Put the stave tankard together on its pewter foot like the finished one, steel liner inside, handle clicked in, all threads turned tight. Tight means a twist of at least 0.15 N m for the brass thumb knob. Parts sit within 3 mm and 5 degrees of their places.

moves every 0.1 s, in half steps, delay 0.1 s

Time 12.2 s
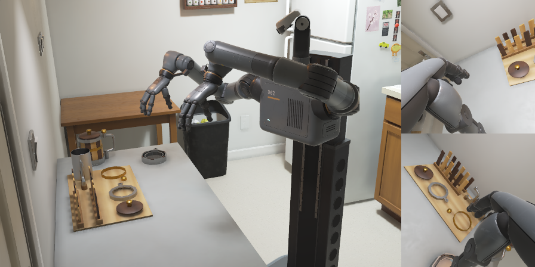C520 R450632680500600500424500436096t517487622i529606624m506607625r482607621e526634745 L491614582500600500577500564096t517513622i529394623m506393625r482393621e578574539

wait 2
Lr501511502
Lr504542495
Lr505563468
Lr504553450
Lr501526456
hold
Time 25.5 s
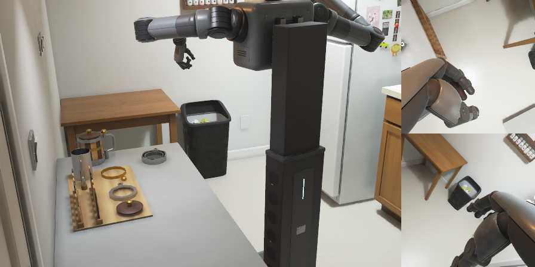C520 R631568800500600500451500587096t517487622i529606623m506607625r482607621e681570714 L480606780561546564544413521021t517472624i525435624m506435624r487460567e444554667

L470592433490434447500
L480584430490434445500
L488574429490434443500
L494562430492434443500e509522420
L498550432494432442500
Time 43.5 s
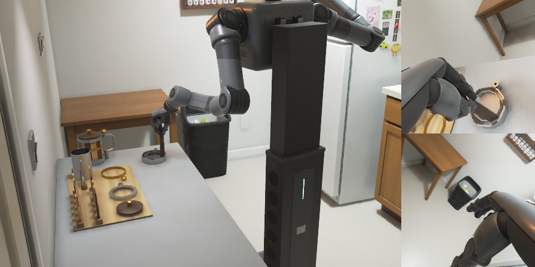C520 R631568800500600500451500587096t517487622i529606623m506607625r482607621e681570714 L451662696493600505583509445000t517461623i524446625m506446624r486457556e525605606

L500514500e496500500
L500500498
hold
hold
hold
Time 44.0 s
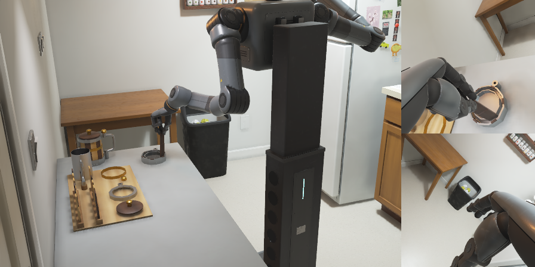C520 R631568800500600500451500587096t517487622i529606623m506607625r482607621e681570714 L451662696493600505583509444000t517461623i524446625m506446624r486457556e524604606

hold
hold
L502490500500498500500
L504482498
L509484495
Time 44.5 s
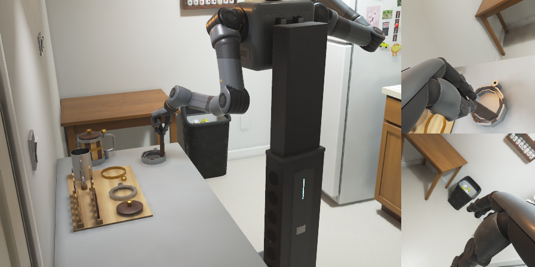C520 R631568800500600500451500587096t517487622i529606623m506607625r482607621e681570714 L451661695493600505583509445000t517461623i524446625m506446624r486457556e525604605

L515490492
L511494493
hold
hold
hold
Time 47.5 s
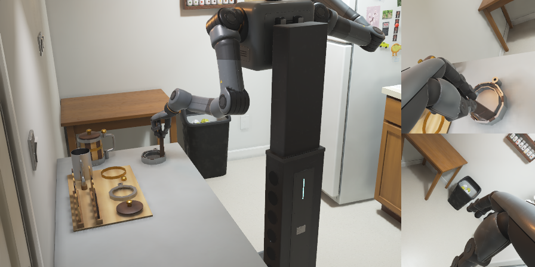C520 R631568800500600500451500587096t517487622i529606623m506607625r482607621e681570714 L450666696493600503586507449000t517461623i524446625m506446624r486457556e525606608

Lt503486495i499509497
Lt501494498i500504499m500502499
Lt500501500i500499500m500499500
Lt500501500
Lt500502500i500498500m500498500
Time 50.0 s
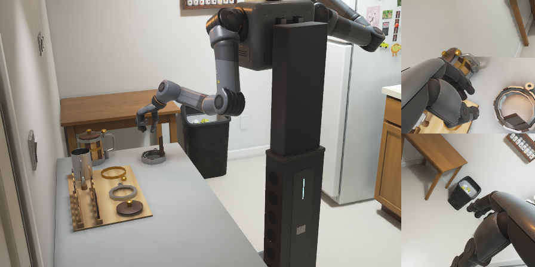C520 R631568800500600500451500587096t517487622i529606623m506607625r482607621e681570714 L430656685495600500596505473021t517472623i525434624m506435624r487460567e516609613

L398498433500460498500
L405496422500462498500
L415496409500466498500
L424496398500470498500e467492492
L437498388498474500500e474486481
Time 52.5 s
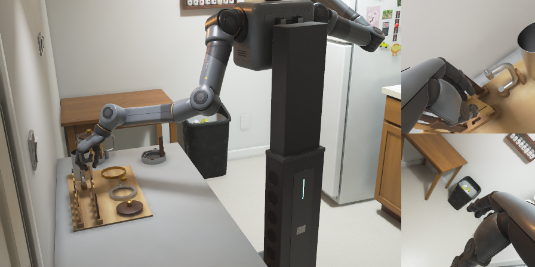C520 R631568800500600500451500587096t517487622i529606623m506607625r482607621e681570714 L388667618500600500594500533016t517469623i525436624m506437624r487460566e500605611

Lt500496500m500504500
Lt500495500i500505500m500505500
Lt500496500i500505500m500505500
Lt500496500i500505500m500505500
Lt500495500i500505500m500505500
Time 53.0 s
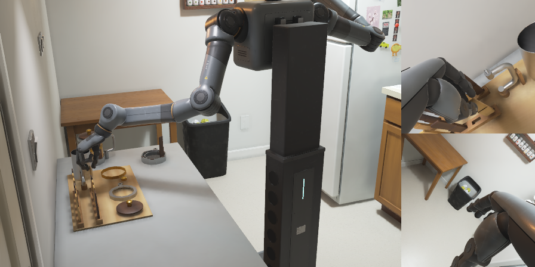C520 R631568800500600500451500587096t517487622i529606623m506607625r482607621e681570714 L388667618500600500594500533005t517464624i524442625m506444625r487460567e500605611

Lt500500499i500505500m500501500
L500502500t500497499i500501500m500502499r500500499
Lt501491497i500503498m500504497r500500498
Lt502484495i500505497m500507496r500500497
Lt502483494i499507497m500507496r500500497
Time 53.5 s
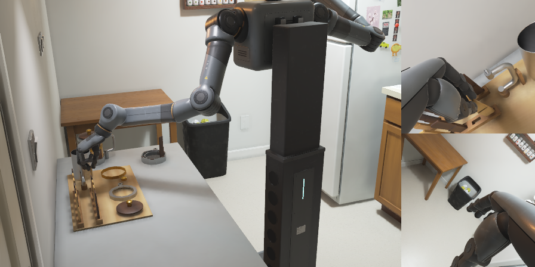C520 R631568800500600500451500587096t517487622i529606623m506607625r482607621e681570714 L388667618500600500594500533001t517462623i524445624m506445624r487460565e500605611

Lt502485495r500500497
Lm500508497r500500497
Lr500500497
Lr500500497
hold
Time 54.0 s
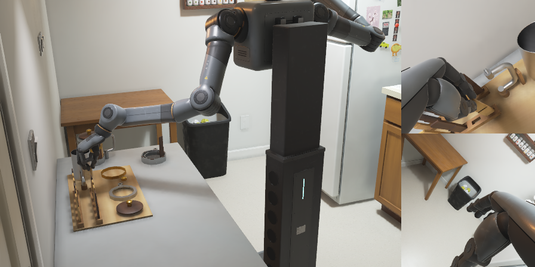C520 R631568800500600500451500587096t517487622i529606623m506607625r482607621e681570714 L388667618500600500594500533000t517462623i524445624m506446625r487460561e500605611

Lr500499497
hold
hold
L500478500r500499498
L502454502500502500500
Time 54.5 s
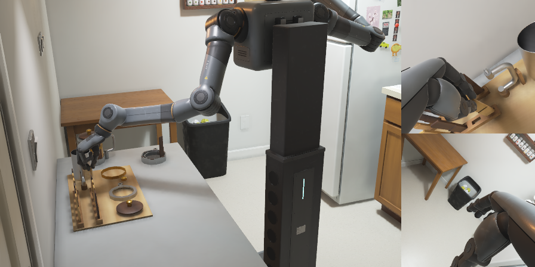C520 R631568800500600500451500587096t517487622i529606623m506607625r482607621e681570714 L388667618500600500594500533000t517462623i524445624m506446625r487459558e500605610

L509434511500510500500e511484469
L521428522500520500500e518478460
L535446542500536500500
L549472557500550500500
L556490564500556500500
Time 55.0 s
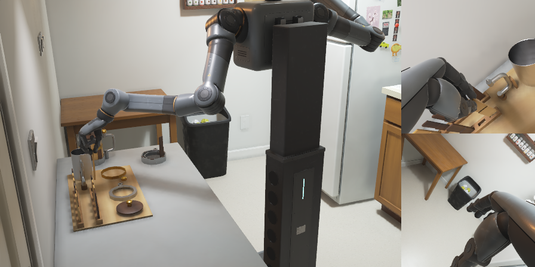C520 R631568800500600500451500587096t517487622i529606623m506607625r482607621e681570714 L396651626499600499600501507000t517462623i524445624m506446625r487458556e506600600

L556498568502558502500
L556502568502560502500
L558502568502558500500
L562502571502556500500
L565500577502554500500
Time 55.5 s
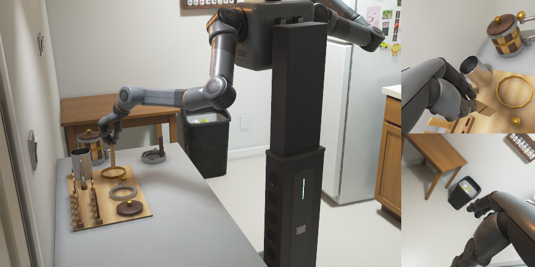C520 R631568800500600500451500587096t517487622i529606623m506607625r482607621e681570714 L410650643498600500591502459000t517462623i524445624m506446625r487458556e512591590

L570500583502550500500
L572500588502546500500
L575500592502540502500
L577502592502536502500
L577502592504532500500
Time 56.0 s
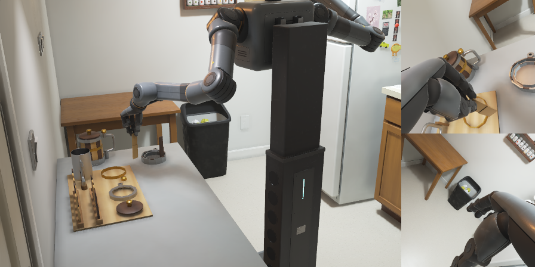C520 R631568800500600500451500587096t517487622i529606623m506607625r482607621e681570714 L430650667497600502565503424000t517462623i524445624m506446625r487458556e511587588

L575504590504528500500
L565516579502522500500
L551530561502518500500
L528538533
L509538511500502500500
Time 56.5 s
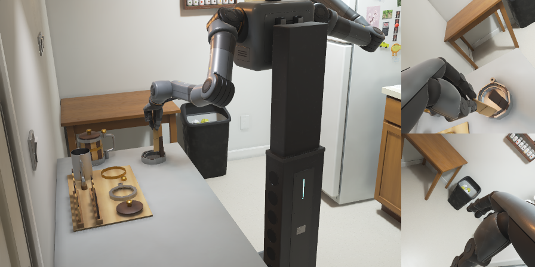C520 R631568800500600500451500587096t517487622i529606623m506607625r482607621e681570714 L447655688497600504547505412000t517462623i524445624m506446625r487458556e510593593

L502524500
L500508498
hold
hold
L496498498496502498500
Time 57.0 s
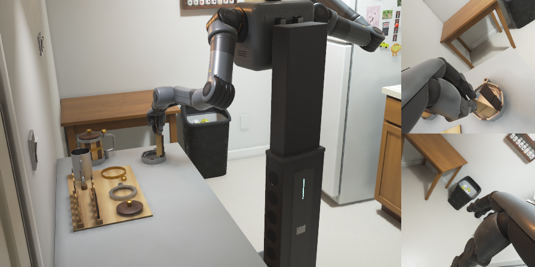C520 R631568800500600500451500587096t517487622i529606623m506607625r482607621e681570714 L448659688497600504547505412000t517462623i524445624m506446625r487458556e510594594

L492498499492504497500
L492500501492506497500
L492500505491506495500
L494500505491506495500
L494498505492506497500
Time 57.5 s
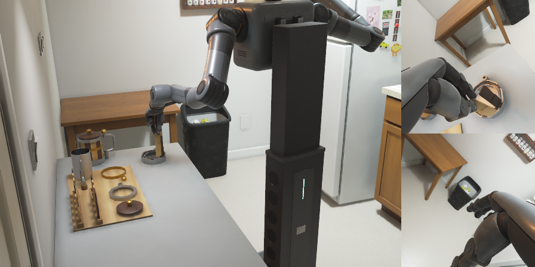C520 R631568800500600500451500587096t517487622i529606623m506607625r482607621e681570714 L446659688500600497543497410000t517462623i524445624m506446625r487458556e503593594

hold
L500498502498500498500
hold
hold
L498500500
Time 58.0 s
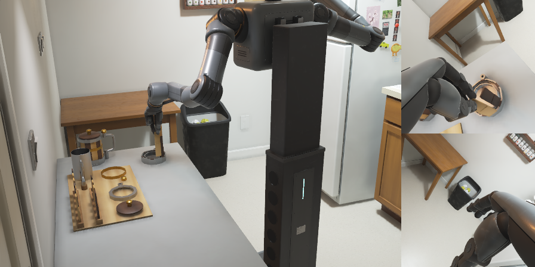C520 R631568800500600500451500587096t517487622i529606623m506607625r482607621e681570714 L446659689502600493541493409000t517462623i524445624m506446625r487458556e500593595

L496502504
L497504508502500502500
L497506508
L495506507
L497506506
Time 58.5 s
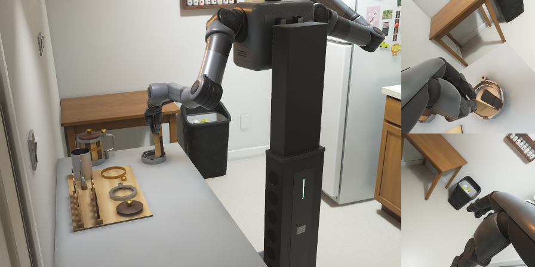C520 R631568800500600500451500587096t517487622i529606623m506607625r482607621e681570714 L445660690501600494541494409000t517462623i524445624m506446625r487458556e500594596

L498508504
L500512502
L502510500
hold
L500504498
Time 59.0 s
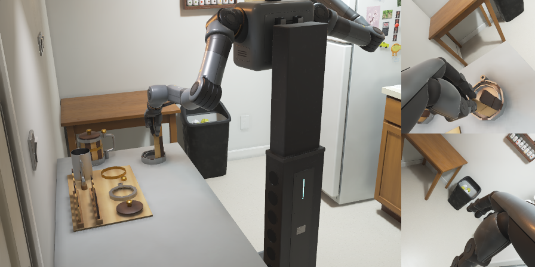C520 R631568800500600500451500587096t517487622i529606623m506607625r482607621e681570714 L445662691501600494541494409000t517462623i524445624m506446625r487458556e500595597

L500506498
L500510500
L500510502
L500510502
L500512500
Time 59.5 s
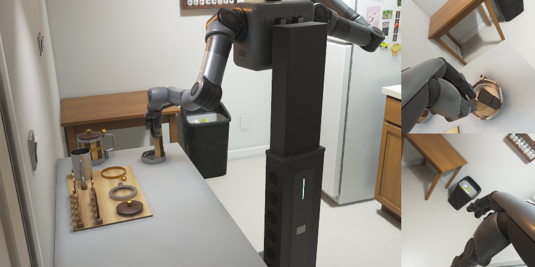C520 R631568800500600500451500587096t517487622i529606623m506607625r482607621e681570714 L445664691501600494541494409000t517462623i524445624m506446625r487458556e500596598

L500512500
L500510502
L500508502
hold
hold
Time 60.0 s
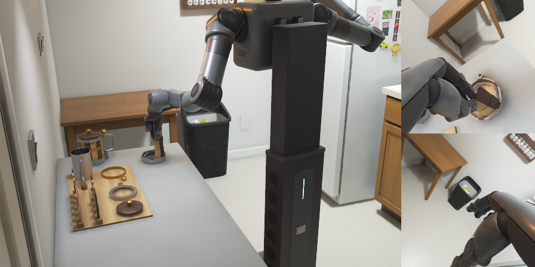C520 R631568800500600500451500587096t517487622i529606623m506607625r482607621e681570714 L445667691501600495541495409000t517462623i524445624m506446625r487458556e500597599

hold
L500502498t500493498i500504499m500504498
Lt501500500i500501500m500501500
Lt500501500i500499500m500499500
Lt500501500i500498500m500498500
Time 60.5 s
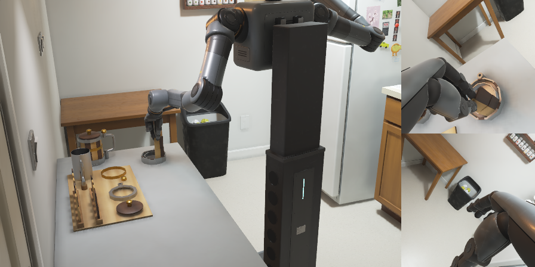C520 R631568800500600500451500587096t517487622i529606623m506607625r482607621e681570714 L445667691501600495541495409002t517463624i524445625m506446625r487458556e500597599

Lt500501500i500497500m500497500
Lt500502500i500497500m500497500
Lt500508500i501492500m500490500r500501504
Lt500507500r500501505
Lr500500506
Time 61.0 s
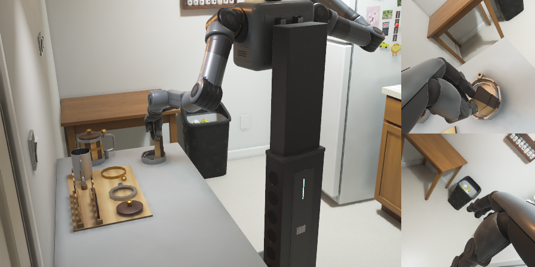C520 R631568800500600500451500587096t517487622i529606623m506607625r482607621e681570714 L445667691501600494541494409017t517470624i525437625m506437625r487459559e500597599

Lm500498500r500501506
Lr500501505
hold
Lr500500502
hold
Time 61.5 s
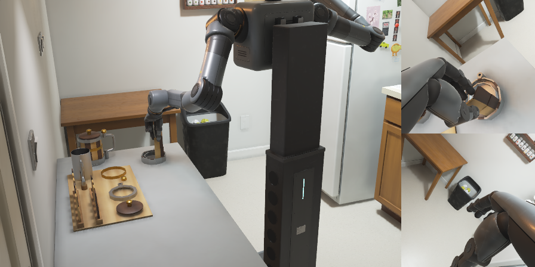C520 R631568800500600500451500587096t517487622i529606623m506607625r482607621e681570714 L445667691501600494541494409021t517472624i525435625m506434625r487460566e500597599

hold
hold
L500488500
L500468500
L492458483500492500500
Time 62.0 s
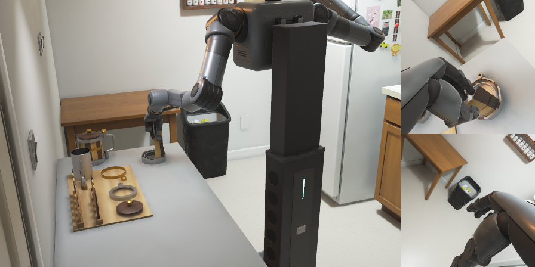C520 R631568800500600500451500587096t517487622i529606623m506607625r482607621e681570714 L445664691501600495541494409021t517472624i525435625m506434625r487460567e500596598

L477458456500480500500
L464468430500468500500
L454482411502460500500
L449494401502458502500
L446498399500456502500
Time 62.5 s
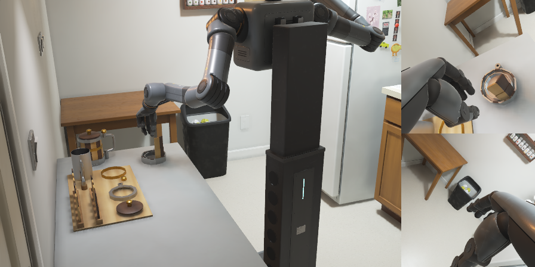C520 R631568800500600500451500587096t517487622i529606623m506607625r482607621e681570714 L435657672502600497567496426021t517472624i525435625m506434625r487460567e510592591

L446500399500454502500
L447500401500456502500
L447498401500456502500
L448498399500456502500
L448500399500456502500
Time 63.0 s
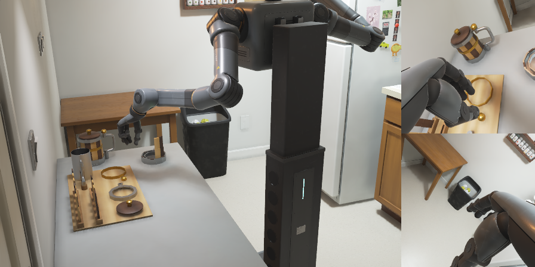C520 R631568800500600500451500587096t517487622i529606623m506607625r482607621e681570714 L420656644502600499592497460021t517472624i525435625m506434625r487460567e518592591

L449500401500454502500
L447500401498454502500
L447500403498456502500
L447498403498456502500
L447498401498456502500
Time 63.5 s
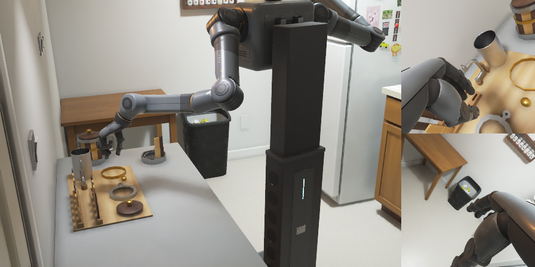C520 R631568800500600500451500587096t517487622i529606623m506607625r482607621e681570714 L405656616501600500600499502021t517472624i525435625m506434625r487460567e516597596

L452504409498460502500
L457510422498464502500
L467518441498472502500
L480524466498484502500
L488522485498494502500
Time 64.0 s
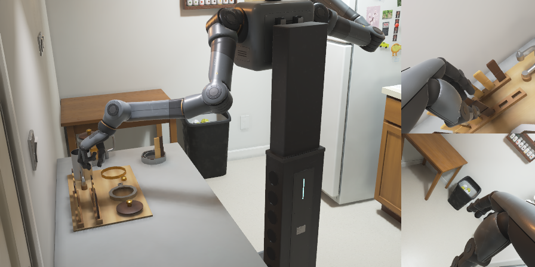C520 R631568800500600500451500587096t517487622i529606623m506607625r482607621e681570714 L396659598501600500595499530021t517472624i525435625m506434625r487460567e508600600

hold
hold
L502500502500500500500
hold
L500508500
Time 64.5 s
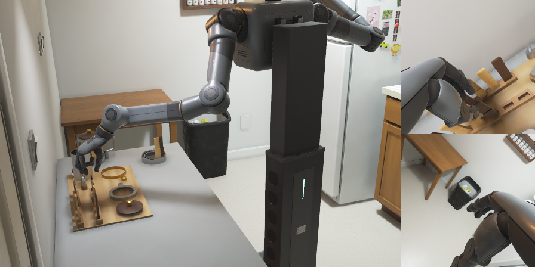C520 R631568800500600500451500587096t517487622i529606623m506607625r482607621e681570714 L395661597500600500595500532021t517472624i525435625m506434625r487460567e508601601

L498522498
L498530500t500498500i500501500m500501500
L498530500t500494499i500503499m500503499r500500499
L500520500t500497500i500502500m500503500r500501500
L500508500t500496499i500502499m500502499r500500499
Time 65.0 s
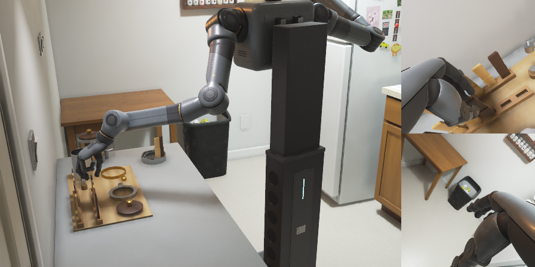C520 R631568800500600500451500587096t517487622i529606623m506607625r482607621e681570714 L395668597500600500595500532016t517469623i525437624m506436624r487460566e507602603

Lt501492498i500504499m500504499r500500498
Lt500499500i500499500m500501500r500500501
Lt500497499i500501500m500502500r500500499
Lt499503501i500499501m500500501r500500502
Lt500499501i500503501m500504501r500500501
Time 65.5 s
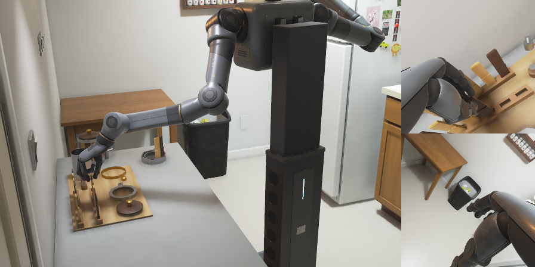C520 R631568800500600500451500587096t517487622i529606623m506607625r482607621e681570714 L395668597500600500595500532009t517464622i525438624m506439624r487460566e506602603

hold
Lt500497501i500505500m500505500
Lt500496500i499506500m500506500
Lt500495500i499506500m500506500
Lt500499499i499506499m500501499
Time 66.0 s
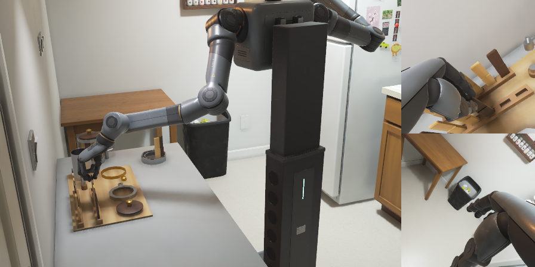C520 R631568800500600500451500587096t517487622i529606623m506607625r482607621e681570714 L395668597500600500595500532002t517463624i524444625m506445626r487460567e506602603

Lt501493498i500503499m500503498r500500499
Lt501486495i500504497m500505496r500500497
Lt502481493i500506497m500508496
Lt502483494r500500497
Li499508497m500508496r500500497
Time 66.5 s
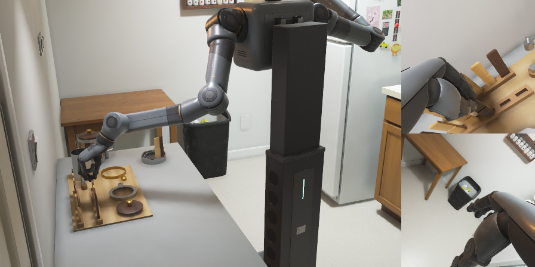C520 R631568800500600500451500587096t517487622i529606623m506607625r482607621e681570714 L395668597500600500595500532000t517461623i524444625m506445625r487460564e506602603

Lr500500497
Lr500500497
L500500500
Lr500500497
hold
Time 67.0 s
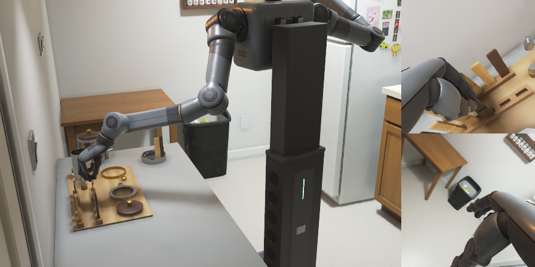C520 R631568800500600500451500587096t517487622i529606623m506607625r482607621e681570714 L395668597500600500595500532000t517461623i524444625m506445625r487460560e506602603

hold
L500480500r500499499
L502458504500502500500e508486481
L513450523500514500500e519480472
L523454544500528500500r500499499e529476469
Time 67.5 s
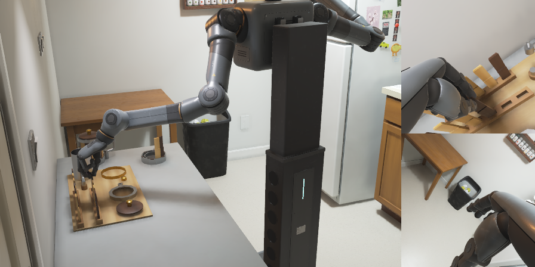C520 R631568800500600500451500587096t517487622i529606623m506607625r482607621e681570714 L395662598500600500595500530000t517461623i524444625m506445625r487459558e509600600

L533470565500540500500e533476468
L539486580500550500500e531472468
L542494584500554500500e524470467
L542496586502554500500e514466466
L542498586502554500500e504462467
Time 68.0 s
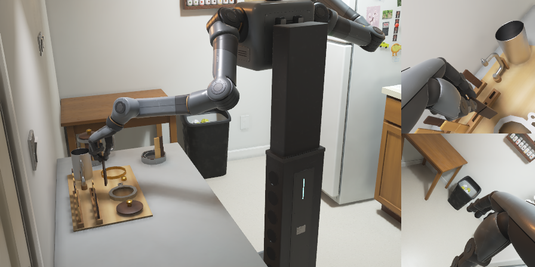C520 R631568800500600500451500587096t517487622i529606623m506607625r482607621e681570714 L405656617499600499599501488000t517461623i524444625m506445625r487458557e516592591

L542498584502554502500
L542498586502554502500
L542498586502556500500
L542498586502556500500
L542498586502554500500
